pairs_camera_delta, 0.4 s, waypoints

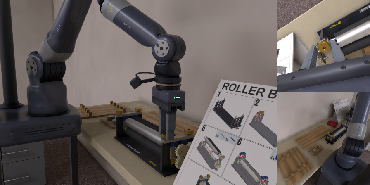R 75 108 674, -1 98 18, -29 -17 94, 35. Base. Camera 337, 0 -99 -17

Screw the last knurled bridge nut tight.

position x=+0 y=+0 z=+1 rotation rx=+0.2 ry=-41.5 rz=-7.1 grip=-1 | base forward=+0 left=+0 turn_left=+0.0
